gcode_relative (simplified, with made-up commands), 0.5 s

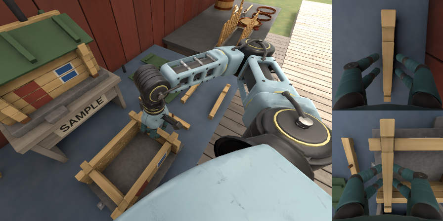R 312 -138 912, 1 1 -100, -34 94 1, 15, tips 19 -16 129, 19 16 129, -19 16 130, -19 -16 130. L 517 544 825, 0 0 -100, 99 13 0, 34, tips 18 25 131, 19 -25 131, -19 -25 131, -19 25 131. Base. Camera 113 -40 1337, 47 -33 -81, -57 -82 0

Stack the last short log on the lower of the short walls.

T1 G91 G1 X0.2 Y0.0 Z0.4 A0.0 B0.0 C0.0 S28.2
T1 M100 (thumb) -0.5 -31.1 11.6
T1 M100 (index) 0.0 46.7 28.6
T1 M100 (middle) 0.0 47.3 28.2
T1 M100 (ring) 0.0 -46.8 28.5
T2 G91 G1 X0.0 Y-0.4 Z-1.4 A0.0 B0.0 C0.0 S2.7
T2 M100 (thumb) 0.0 -17.2 -3.2
T2 M100 (index) 0.0 23.1 -5.3
T2 M100 (middle) 0.0 22.6 -5.9
T2 M100 (ring) 0.0 -22.0 -5.7
